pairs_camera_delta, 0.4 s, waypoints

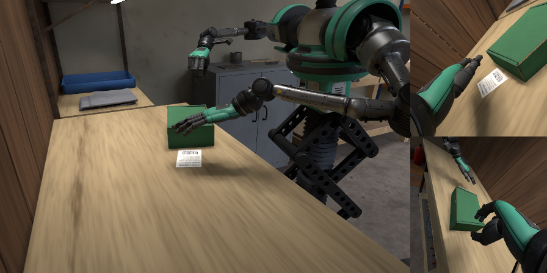R -17 -241 1114, -8 98 16, -30 13 -95, 32, tips 15 23 124, 23 70 125, 6 70 125, -10 40 66, -21 39 60. L 9 12 799, -25 87 42, 96 28 -2, 32, tips 64 -99 76, 26 -140 101, 5 -153 103, -17 -137 105, -37 -112 95. Base. Camera 1241, -1 -92 -40

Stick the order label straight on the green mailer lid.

R: grip=-1 thumb thumb_x=+0 thumb_y=+0 thumb_z=+0 middle middle_x=+0 middle_y=+0 middle_z=+0 ring ring_x=+0 ring_y=+0 ring_z=+0 little little_x=+0 little_y=+0 little_z=+0 | L: position x=+3 y=+13 z=+1 rotation rx=-1.2 ry=+1.4 rz=+0.6 grip=-4 thumb thumb_x=-8 thumb_y=-4 thumb_z=-2 index index_x=+1 index_y=-2 index_z=-3 middle middle_x=+0 middle_y=+0 middle_z=+0 ring ring_x=-1 ring_y=-8 ring_z=-7 little little_x=-3 little_y=-11 little_z=-10 | base forward=+0 left=+0 turn_left=+0.0
